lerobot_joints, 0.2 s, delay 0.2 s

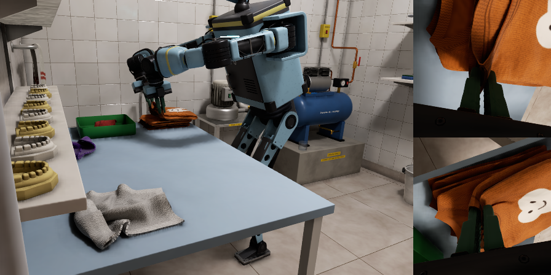R joints 89 36 -76 88 94 -82 -41, 493 -140 851, -22 34 -91, -97 0 24, 6. L joints 101 11 -93 74 -86 83 -27, 493 10 848, -22 -9 -97, -98 0 22, 7. Torso joints 437. Base. Camera 941 1307 1129, -44 -85 -28, -89 45 3
{"right_j1.pos": 89.0, "right_j2.pos": 36.3, "right_j3.pos": -76.5, "right_j4.pos": 87.5, "right_j5.pos": 94.2, "right_j6.pos": -81.5, "right_j7.pos": -40.5, "right_grip.pos": 6, "left_j1.pos": 101.2, "left_j2.pos": 11.3, "left_j3.pos": -93.3, "left_j4.pos": 74.3, "left_j5.pos": -86.3, "left_j6.pos": 82.6, "left_j7.pos": -27.2, "left_grip.pos": 6, "t1.pos": 437.2, "forward.pos": 0.0, "left.pos": 0.0, "turn_left.pos": 0.0}

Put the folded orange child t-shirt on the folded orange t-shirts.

{"right_j1.pos": 88.0, "right_j2.pos": 36.2, "right_j3.pos": -78.7, "right_j4.pos": 87.1, "right_j5.pos": 88.3, "right_j6.pos": -74.4, "right_j7.pos": -42.4, "right_grip.pos": 6, "left_j1.pos": 100.2, "left_j2.pos": 11.6, "left_j3.pos": -95.6, "left_j4.pos": 74.9, "left_j5.pos": -93.2, "left_j6.pos": 76.6, "left_j7.pos": -26.3, "left_grip.pos": 6, "t1.pos": 436.9, "forward.pos": 0.0, "left.pos": 0.0, "turn_left.pos": 0.0}
